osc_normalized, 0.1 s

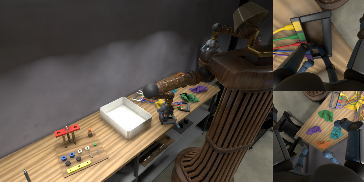R 518 -106 504, 0 0 -100, 89 46 0, 163, tips 0 -148 155, 80 0 179, 0 35 132, -80 0 179. L 256 411 20, 0 0 -100, -88 -47 0, 163, tips 0 149 154, 12 0 179, 0 -34 132, -10 2 178. Base. Camera -903 1095 1170, 80 -26 -54, -28 -96 5

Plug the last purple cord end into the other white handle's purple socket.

[0.000, 0.000, 0.000, 0.000, 0.000, 0.000, -0.67, 0.000, 0.000, 0.000, 0.000, 0.000, 0.000, 0.000, 0.000, 0.000, 0.000, 0.000, 0.000, 0.016, 0.026, -0.002, 0.000, 0.000, 0.000, -0.67, 0.000, 0.000, 0.000, 0.000, 0.000, 0.000, 0.000, 0.000, 0.000, -0.008, -0.007, 0.004, 0.000, 0.000, 0.000]
